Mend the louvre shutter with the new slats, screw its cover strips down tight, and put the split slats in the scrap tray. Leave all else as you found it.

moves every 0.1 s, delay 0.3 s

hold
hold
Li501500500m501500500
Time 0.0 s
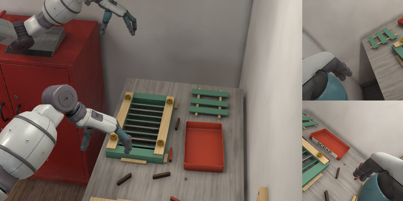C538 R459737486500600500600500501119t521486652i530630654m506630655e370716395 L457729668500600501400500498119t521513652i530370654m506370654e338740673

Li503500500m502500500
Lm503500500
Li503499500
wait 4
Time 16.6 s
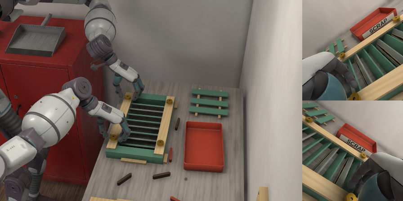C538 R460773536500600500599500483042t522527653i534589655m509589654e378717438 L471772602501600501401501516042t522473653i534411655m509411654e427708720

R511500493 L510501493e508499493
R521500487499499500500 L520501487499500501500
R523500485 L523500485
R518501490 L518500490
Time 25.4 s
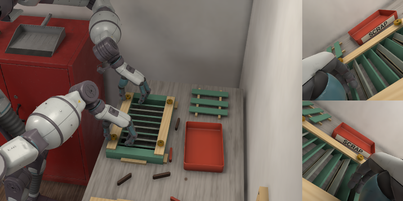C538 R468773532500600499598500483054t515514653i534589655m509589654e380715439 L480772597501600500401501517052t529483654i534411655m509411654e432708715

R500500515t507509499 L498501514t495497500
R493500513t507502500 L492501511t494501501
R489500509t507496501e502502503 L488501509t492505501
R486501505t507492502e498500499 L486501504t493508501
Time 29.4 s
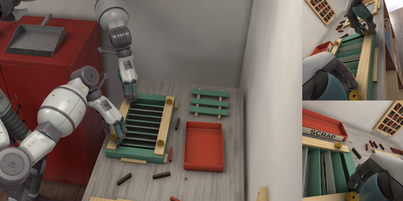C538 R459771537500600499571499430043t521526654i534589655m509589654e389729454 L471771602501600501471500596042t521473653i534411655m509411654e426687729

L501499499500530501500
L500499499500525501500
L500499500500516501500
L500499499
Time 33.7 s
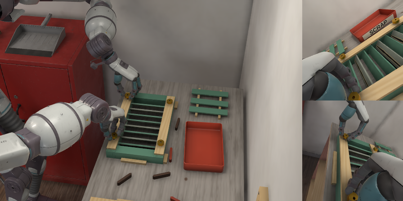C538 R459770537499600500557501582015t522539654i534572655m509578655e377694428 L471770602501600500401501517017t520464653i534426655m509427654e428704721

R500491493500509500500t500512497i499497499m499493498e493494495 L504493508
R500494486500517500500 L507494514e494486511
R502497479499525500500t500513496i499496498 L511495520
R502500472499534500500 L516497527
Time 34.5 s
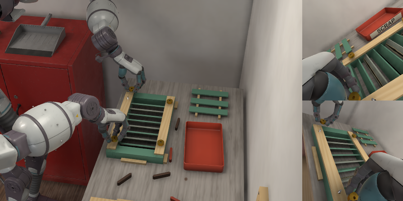C538 R460767525498600500589502545015t522540653i534573654m508579655e367695424 L477767613501600500401501517017t521464653i534426655m509428654e422695729

R503506475499531499500e499510503 L512517521
R502518483499521500500 L507524512
R501528490499512500500 L505525507
R500534496499505500500 L502525503
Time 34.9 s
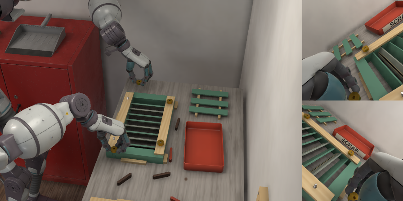C538 R462768513499600501600501494015t522540654i534572654m509579655e362699424 L484770626501600500401501517017t521464653i534426655m509428654e416690735

R499531499 L500523502e502506497
R499524500499500500500t501513496 L499518500
R499516501t501511497i499496499m500493497 L500512500t502486496m500504498
R500509500 L500507500
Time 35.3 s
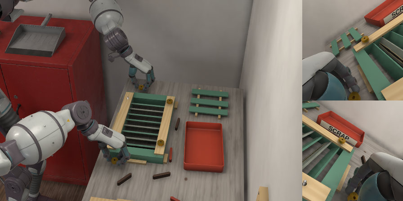C538 R462780510499600501598501482015t522540654i534572654m509579655e362705426 L485780628501600501401501517017t521464653i534426655m509428654e415693735

hold
Rt501513496m500492497
Rt501514496i498494498m500491497
Rt501516496
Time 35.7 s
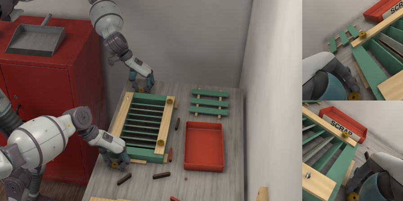C538 R462783510499600500598501483016t522540654i534572654m509579655e362707427 L485783628501600500401501517017t521463653i534425655m509427654e416694734

Rt500508498i499497499m500495498 L500503500t501493499i499505499m500502500
Rt500500501i501500500m499500500 Lt500499500i500500501m500500501
Rt500499500i501501500m500501500 Lt500501500i500499500m500499500
Rt500499500
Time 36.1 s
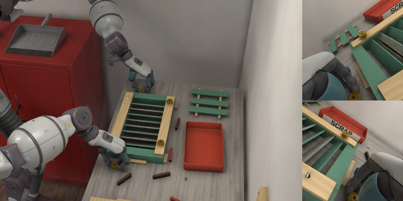C538 R462783510499600500598501483016t522540654i534573654m509579655e362707427 L485783628501600500401501517017t521464653i534425655m509427654e416694734

R500503500t500498500i500501500m500501500 L500502500t500501500i500498500m500499499
R500502500t500498500i500501500 Li500498500m500498500
R501495500t500493500i499506500m500505500 L501495499t500505500i500493500m500494500
R501484500t500489500i500513500m500509500e502491497 L501484499t501510500i500486500m500487500
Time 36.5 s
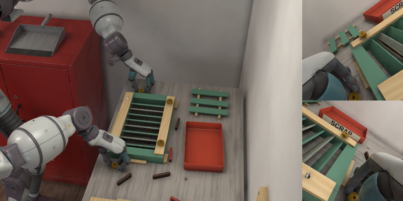C538 R462783510499600500598501483018t522539654i535574655m509581655e362707427 L485783628501600500401501517020t521465653i534425655m509426654e416694734

R507469502t500488499i499515499m501512499e507486497 L505469495t501511500i500486500m500486500
R513459505t500492500i499510500m500507500e514485499 L509458491t501506500i500492500m500491500
R525458511t500497500m500502500e526489505 L517457481t500501500
R538465516m500498500e538494513 L526464472500500500500t500498500i500501500
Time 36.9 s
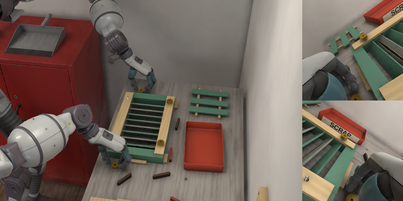C538 R463778510499600500598501483037t522530653i534585654m509589655e363704426 L486777627501600500401501517040t521474653i534413655m509414654e416692735

R550476521m500497500e547500521 L536475462
R557488524e551505527 L542487457
R559499525e551508531 L544497454t500499500
R558503525e548508533 L543503454
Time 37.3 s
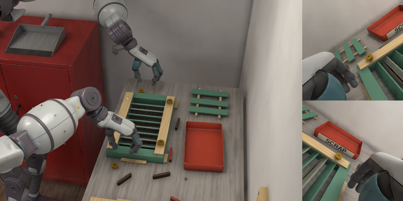C538 R476763516499600500598501483043t522526653i533590655m509590655e377701431 L495762617501600500401501517043t521474653i534411655m509411654e425692728

R550510522e539509531 L537510460
R538518517 L528519470
R523524510 L517524482
R509524504 L507523492
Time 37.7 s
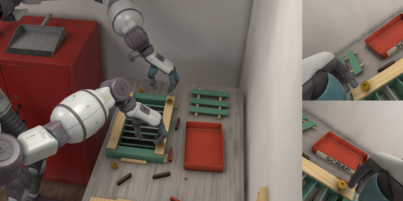C538 R499764526498600500598502483043t522527653i533590655m509589655e397704444 L513763599500600500401500517042t522473653i534411655m509411654e441699710

R501518501 L501517499
L498509501
R499502500
hold
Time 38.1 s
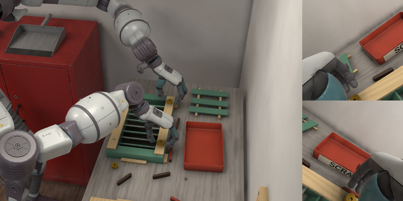C538 R506772529499600500598501483043t522527653i533590655m509589655e400709449 L517771594501600501401501517042t522473653i534411655m509411654e444704704

hold
hold
L500500500
R506500496 L506500496e505497495
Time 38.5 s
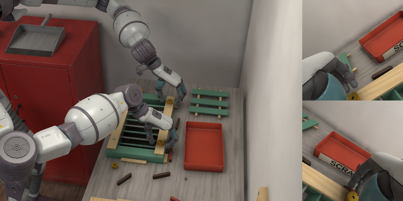C538 R505773529499600500598501483043t522527653i533590655m509589655e400710449 L517772594501600500401501517042t522473653i534411655m509411654e443705704

R518499489 L517501490
R524499485e507493503 L522501486
R520501487500500500500 L520502488500499501500
R517500492t500508499 L517500494t501492499
R516501499500500499500t502512499 L517501500t499488499
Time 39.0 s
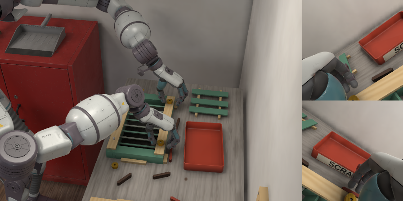C538 R510772527499600500598501483046t522523654i533590655m509589655e402708450 L521772592501600500401501517046t521477654i534411655m509411654e446704700

R515500505t503514499 L516501506t497487499
R512501511t505513499 L513502511t496491499
R507501515t507510499 L507501515t494493499
R501501517t507505500 L501501517t494498499
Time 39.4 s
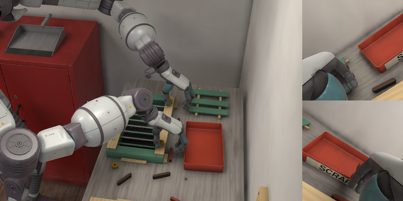C538 R515773523499600500599501483048t517521653i533590655m509589655e404708452 L527772589500600500401500516045t525476653i534411655m509411654e449705696

R495500515t506500500 L495500514t496501500
R491500510t501496501 L491500511t497504500
R488500505t499494501 L488500505t499505501
R486501501t498492501e495498493 L486500500t500507501
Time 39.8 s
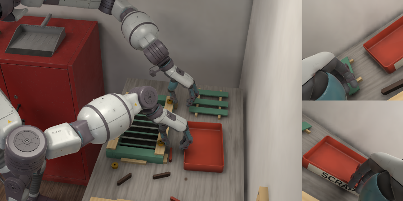C538 R518773529499600500599501483035t523534652i533590655m509589655e407709455 L529772594500600500401500516035t521466652i534411655m509411654e446704700

R487501496t497491501e493497491 L486501496t502508501e499499503
R488501490t495489501 L488501491t504509502e502499498
R492500486t493488501 L492500487t506510502
R497501483t490489501 L496500483t508509502
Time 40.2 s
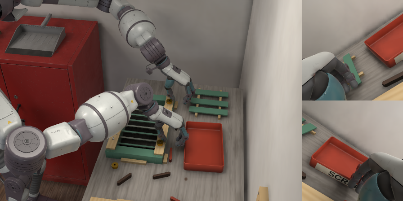C538 R514773531500600500599500483035t527534652i533590655m509589655e405709453 L525772597501600500401501516036t516467652i534411655m509411654e445704703

R503501482t486492500 L502500482t512505501
R509501483t485500499 L509500484t513499501
R515501488t487508499 L514500489t512492500
R517501496t493512499 L517501497t507487500
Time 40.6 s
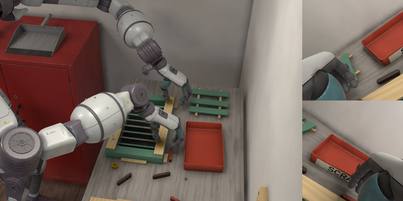C538 R511773528500600500598500483051t529518654i533590655m509589655e402709451 L522772593500600500401500516051t514482653i534411655m509411654e446704700

R515500505t499513499 L516501504t502486499
R512501510t503512499 L513501510t498487499
R507500512t506510500 L507501513t496490499
R502500514t509508500 L502501515t493494499
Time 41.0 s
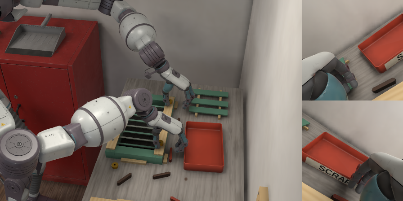C538 R516773523499600500598501483050t512520653i533590655m509589655e404708452 L527772589500600500401500516049t530480654i534411655m509411654e448705696

R496501514t510504501 L496501514t492499499
R491501513t510499501e501500501 L492501512t491502500
R487501508t508494502 L488501508t492507501
R485500502t506491502 L485500502t494509501e496497507
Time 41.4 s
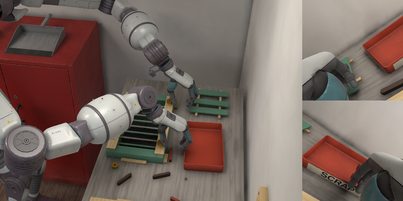C538 R518772528500600500599500483035t515534652i533590655m509589655e407709455 L529772594500600500401500516034t528465652i534411655m509411654e447704699

R485501496t503489502 L485501496t496512502
R487501490t499488502 L487500490t500514502
R492501487t495488501 L491501486t503513502
R498501484t492490501 L497500484t507510502
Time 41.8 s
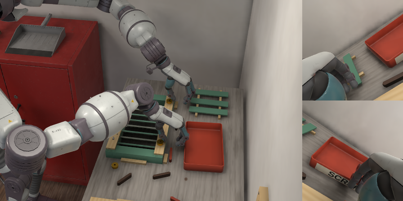C538 R514772531500600500599500483033t528536652i533590655m509589655e405709453 L525772597501600500401501516033t517464651i534411655m509411654e445703703

R504502483t489492500 L503500484t510505501
R509502483t488498500 L509500486t512499501
R513501487t487506499 L514500490t512492500
R517501493t486514499 L517500496t509486500
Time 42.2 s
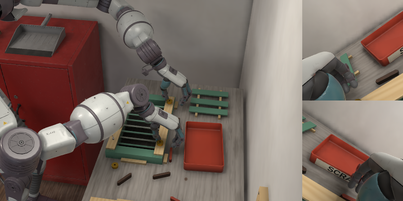C538 R511772528500600500598500483050t532519654i533590655m509589655e402709451 L522772593500600500401500516051t513482653i534411655m509411654e446705700

R517501501t491520498 L517500502t504483499
R514501509t498520498 L514501509500500499500t499483499
R508500514t504517498 L509501514t495487498
R502500516t507512499e508500507 L503501517t493492499e496494511
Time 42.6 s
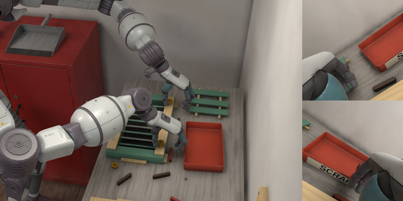C538 R515773523499600500598501483055t514514653i533590655m509589655e403708452 L526772589500600500401500516052t529483654i534411655m509411654e448705696

R496500515t509506500 L496500514t492497499
R491500511t509500501 L491500511t492502500
R487501506t508496502 L487501507t493505501
R485501502t506492503 L486501502t496508501
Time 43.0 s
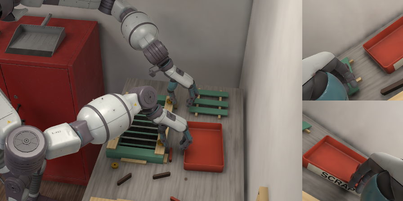C538 R518773528500600500599500483033t514536651i533590655m509589655e407708455 L529772594501600500401501516034t527465652i534411655m509411654e447703700

R486501497t503489503 L486501496t498510502
R488502491t500485503 L488501490t501512502
R485502490t495483503 L486500490t504513502
R480500494t492484502 L480498494t508511502
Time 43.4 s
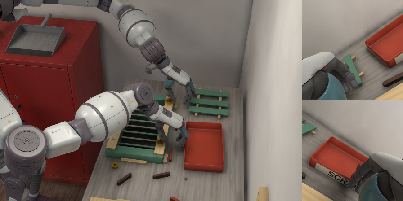C538 R514772531500600500599500483029t526540651i533590655m509589655e405709453 L525772597501600500401501516033t517464651i534411655m509411654e445703703

R480499497t489486501e490497490 L480498497t510508502
Rt490493499 L489498500t507502501
R497499500t498502499 Lt501497500
Rt500506499 L501502501t499495499
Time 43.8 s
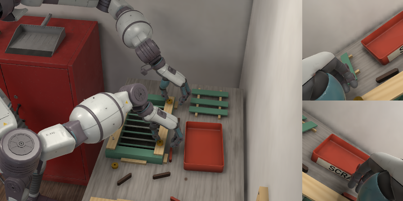C538 R508772529500600500598500483046t525524654i533590655m509589655e400709449 L519772594501600500401501517046t519477653i534411655m509411654e443704704

hold
Rt501504500 Lt499497500
hold
L499499499t500499500
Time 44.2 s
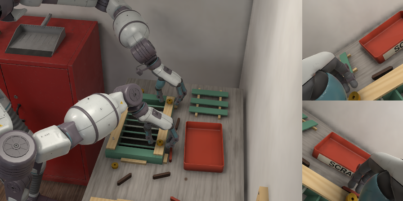C538 R506772529500600500599500483045t520524653i533590655m509589655e400708449 L517772594501600500401501516044t522475653i534411655m509411654e443704704

R500500500 L499499499
R500500500
hold
hold
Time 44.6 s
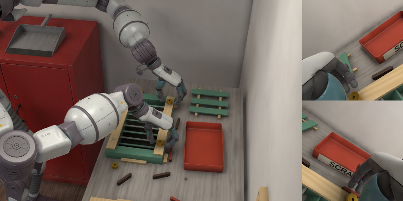C538 R506772529500600500599500483043t521527653i533590655m509589655e400708449 L517771594501600500401501516042t521473653i534411655m509411654e443704704

R509501492 L508501507
R518502485499500500500 L515502512500501501500
R521502485 L515503503e504496497
R517502490 L509503487
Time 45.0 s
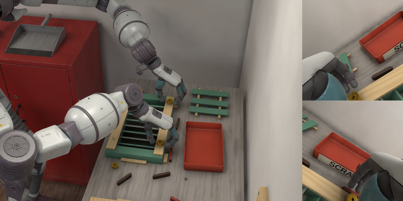C538 R507772528500600500599500483043t521527653i533590655m509589655e400708449 L518771595501600500401501516042t521473653i534411655m509411654e443704704

R515502495t501508499 L505502480
R515501500t504511499 L505502481
R514501507t506512499 L509502486t506492500
R512501513t508511499 L513502491t506488499
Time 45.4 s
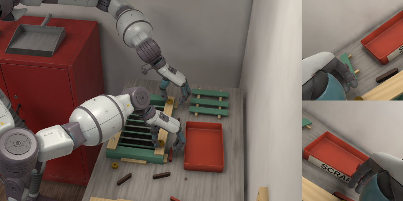C538 R513772523499600499599501483050t517519654i533590655m509589655e402708450 L521772593500600500402500517049t517480653i534411655m509411654e445704701

R506501516t509508500 L516501498t503486499
R499501517t510503501e507501506 L516500503t501484498
R493502515t508498501e503501502 L514501508t499485498
R488502511t506493502e499502500 L509501512t496491499
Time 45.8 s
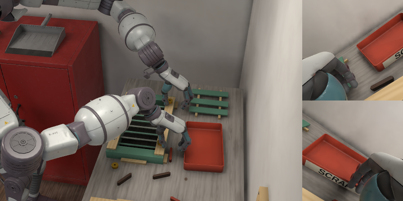C538 R517772526500600499599500483035t518534652i533590655m509589655e405708454 L525772588500600500401500517049t525480654i534411655m509411654e448705696

R485502506t503489502 L504500514t495497500
R484501500t500487502 L498499514t496501500
R486502494t497486502 L493500511t497504500
R489501489t493485502 L489500508t497507501e494496511
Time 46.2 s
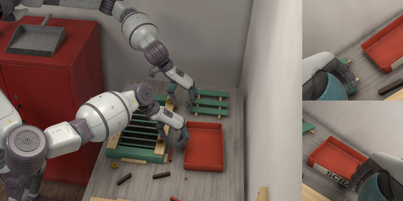C538 R515772530500600499599500483032t528537652i533590655m509589655e406708454 L529772593500600500401500517033t523465652i534411655m509411654e448704698

R495501485t490487501 L487500503t498509501e496497508
R500501483t489492500 L485501497t499512502e497499505
R506501485t488500499 L486502492t502512502
R511500488t489506499 L489501487t505513502
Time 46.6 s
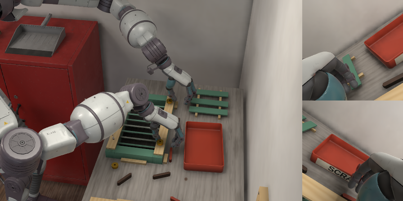C538 R510772528500600499598500483049t530520654i533590655m509589655e402708451 L526772596501600500401500517033t519464652i534411655m509411654e445703702

R514500494t492510499 L494501484t509511502
R515500500t497513499 L500501483t512505501
R513500506t502513499 L507500485t512498501
R510500511t505512499 L512500489t509493500
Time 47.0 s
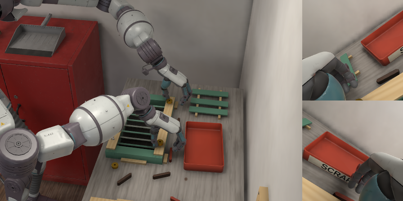C538 R513773523500600499599500483053t515516653i533590655m509589655e402708450 L522772593500600500402500518050t514481653i534411655m509411654e445704701

R505500514t508510500e509499508 L515500496t505490500
R499501516t510506500 L515500501t501488499
R493501515t510501501 L514501507t499484499
R488502512t510496502 L510501511t496487499
